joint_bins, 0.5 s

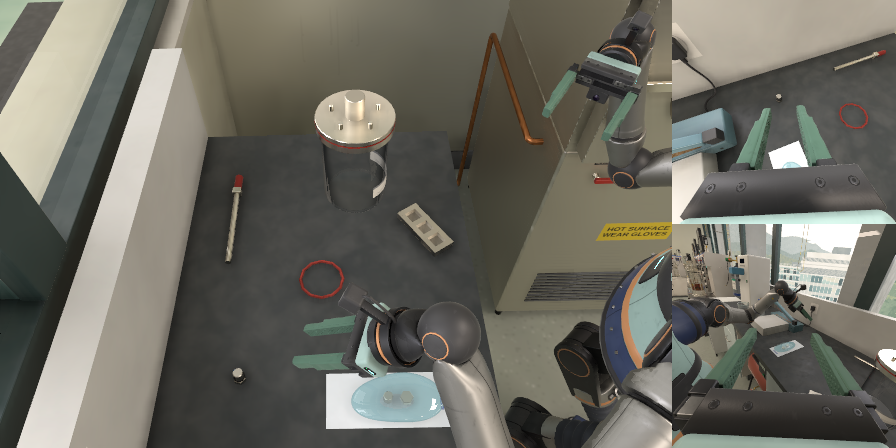R joints 48 0 -6 116 94 -90 163, 348 23 311, -14 99 -7, 99 14 0, 80. L joints 1 66 36 121 -129 93 36, 428 522 180, 69 33 -65, 46 -89 4, 37. Torso joints 278. Camera 165 710 864, 44 -42 -79, -71 -70 -3

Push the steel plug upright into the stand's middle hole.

129 128 128 128 128 128 128 255 146 160 50 91 135 106 168 118 127
